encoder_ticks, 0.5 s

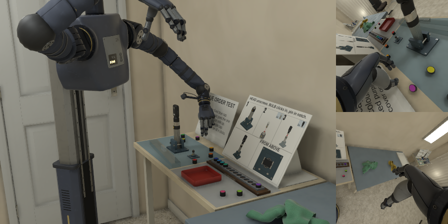R joints 115 67 -72 118 -91 98 -130, 449 -284 604, 0 0 -100, 100 0 0, 96, tips 15 -12 123, 21 106 124, 4 106 125, -13 107 122, -28 104 102. L joints -16 75 -28 68 142 -53 -120, 289 532 58, 1 -1 -100, -43 90 -1, 32, tips 15 -23 124, 24 -70 125, 7 -70 126, -10 -40 66, -21 -39 59. Torso joints 921. Base. Camera 944 -1421 705, -38 89 -25, 92 39 -4
3353,2812,1226,3390,1010,3161,568,96,15,-12,123,21,106,124,4,106,125,-13,107,122,-28,104,102,1869,2900,1729,2826,3658,1449,682,32,15,-23,124,24,-70,125,7,-70,126,-10,-40,66,-21,-39,59,921,0,0,2048

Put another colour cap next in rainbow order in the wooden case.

3353,2812,1226,3390,1010,3162,568,96,15,-12,123,21,106,124,4,106,125,-13,107,122,-28,104,102,1613,2880,1932,2739,3681,1333,485,32,15,-23,124,24,-70,125,7,-70,126,-10,-40,66,-21,-39,59,921,0,0,2048
